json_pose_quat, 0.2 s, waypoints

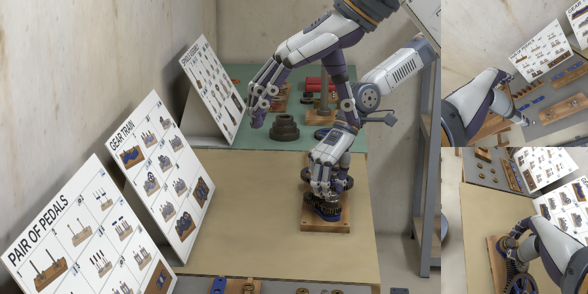R 390 -312 84, 0 -1 -100, 66 75 -1, 29, tips 15 25 125, 24 68 125, 7 69 126, -10 40 65, -22 39 59. L 440 337 458, 0 0 -100, -100 0 0, 96, tips 15 12 123, 21 -106 124, 4 -106 125, -13 -107 122, -28 -104 102. Base. Camera 422 1222 727, 13 -93 -33, -99 -14 -2
{"right": {"position": [0.390, -0.312, 0.084], "rotation": [0.001, -0.354, -0.935, 0.003], "gripper": 0.029, "thumb": [0.015, 0.025, 0.125], "index": [0.024, 0.068, 0.125], "middle": [0.007, 0.069, 0.126], "ring": [-0.010, 0.040, 0.065], "little": [-0.022, 0.039, 0.059]}, "left": {"position": [0.440, 0.337, 0.458], "rotation": [0.000, 0.707, -0.707, 0.000], "gripper": 0.096, "thumb": [0.015, 0.012, 0.123], "index": [0.021, -0.106, 0.124], "middle": [0.004, -0.106, 0.125], "ring": [-0.013, -0.107, 0.122], "little": [-0.028, -0.104, 0.102]}, "base": [0.000, 0.000, 0.000]}

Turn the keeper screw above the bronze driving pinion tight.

{"right": {"position": [0.390, -0.311, 0.084], "rotation": [0.001, -0.328, -0.945, 0.003], "gripper": 0.028, "little": [-0.021, 0.039, 0.059]}}
